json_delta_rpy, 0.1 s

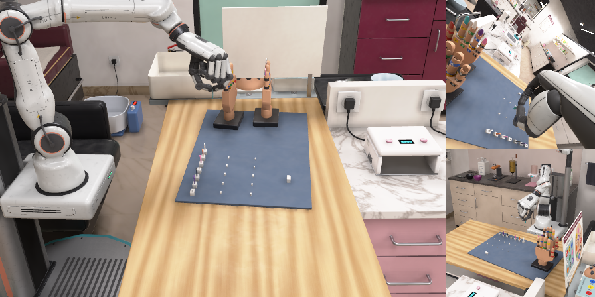R 563 80 212, 8 -23 -97, 98 -18 12, 0, tips 25 56 154, 27 75 156, 9 64 89, -14 60 80, -31 59 73. Base. Camera 714 -1308 823, -8 86 -50, 100 8 -2

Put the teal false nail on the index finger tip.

{"arm": {"position": {"x": 3.5, "y": 21.7, "z": 7.7}, "rotation": {"roll": -0.1, "pitch": 0.0, "yaw": -0.3}}}
